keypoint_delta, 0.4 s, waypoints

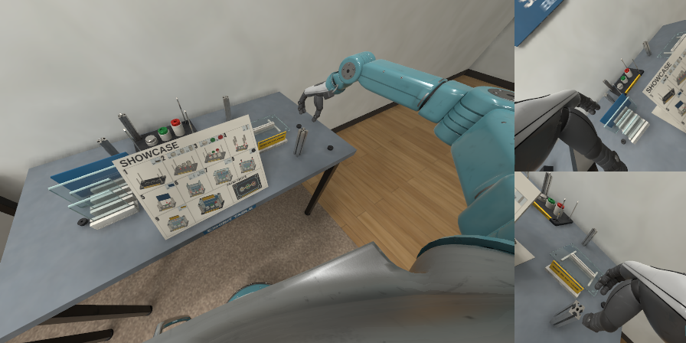R 199 387 584, 0 100 0, -54 0 84, 48, tips 16 15 124, 24 78 125, 6 78 126. L -480 178 142, 0 100 0, 34 0 -94, 96, tips 15 12 123, 21 -106 124, 4 -106 125. Base. Head -20 52. Camera 1391, 0 79 62, 100 0 0

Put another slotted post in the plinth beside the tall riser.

R498593502503500496496500502t500500500i500501500 L500500500 B500500500
